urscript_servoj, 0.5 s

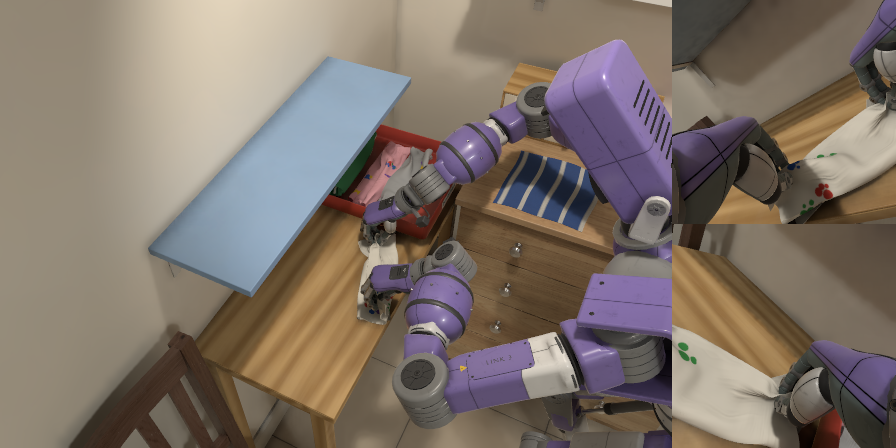R joints 120 32 -110 90 52 -45 63, 620 -71 27, 2 1 -100, 96 29 2, 0, tips 17 45 121, 20 60 126, 4 56 125, -12 52 122. L joints 98 35 -88 118 17 -97 98, 535 95 53, 22 7 -97, -93 -29 -23, 0, tips 17 -46 121, 20 -60 125, 4 -57 124, -12 -53 122. Torso joints 343. Base. Camera 190 826 1168, 35 -58 -73, -88 -48 -4
servoj([2.0910, 0.5548, -1.9184, 1.5759, 0.9014, -0.7780, 1.0994]) # right
rq_move(255) # right
set_thumb([0.017, 0.045, 0.121]) # right
set_index([0.020, 0.060, 0.126]) # right
set_middle([0.004, 0.056, 0.125]) # right
set_ring([-0.012, 0.052, 0.122]) # right
servoj([1.7138, 0.6151, -1.5383, 2.0644, 0.3012, -1.6915, 1.7021]) # left
rq_move(255) # left
set_thumb([0.017, -0.046, 0.121]) # left
set_index([0.020, -0.060, 0.125]) # left
set_middle([0.004, -0.057, 0.124]) # left
set_ring([-0.012, -0.053, 0.122]) # left
set_torso([0.343])
set_base([0.000, 0.000, 0.0000])

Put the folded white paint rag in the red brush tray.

servoj([2.0952, 0.5449, -1.9237, 1.5468, 0.9483, -0.7648, 1.0468]) # right
set_thumb([0.018, 0.064, 0.112]) # right
set_index([0.020, 0.041, 0.119]) # right
set_middle([0.005, 0.050, 0.121]) # right
servoj([1.7080, 0.6166, -1.5057, 1.9705, 0.3713, -1.6091, 1.6547]) # left
set_thumb([0.018, -0.062, 0.113]) # left
set_index([0.020, -0.043, 0.119]) # left
set_middle([0.004, -0.051, 0.121]) # left
